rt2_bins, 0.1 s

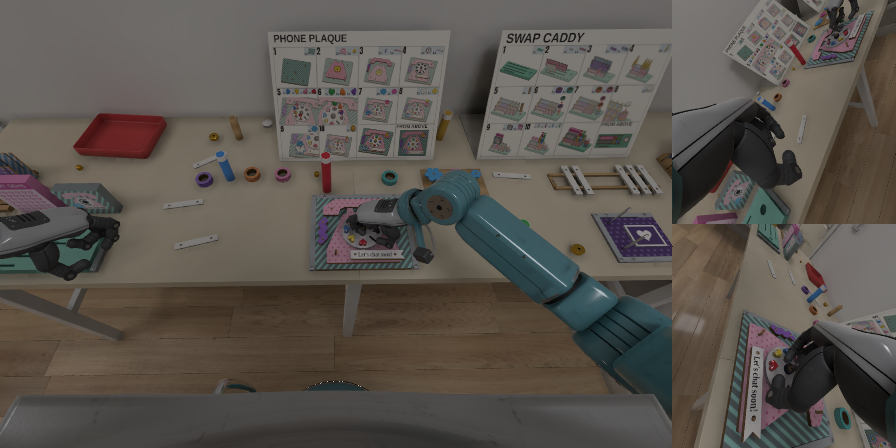R 448 -75 829, 1 0 -100, 48 88 1, 13, tips 18 27 107, 17 67 108, 7 44 70. L 345 383 947, 0 1 -100, -86 50 0, 12, tips 17 -27 106, 18 -66 108, 6 -43 74. Base. Head 0 57. Camera 125 0 1387, 54 0 -84, 0 -100 0

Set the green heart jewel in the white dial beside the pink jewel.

0 126 124 130 128 129 152 218 128 128 128 128 128 128 128 128 128 128 128 128 128 128 128 222 128 128 128 128 128 128 128 128 128 128 128 128 128 128
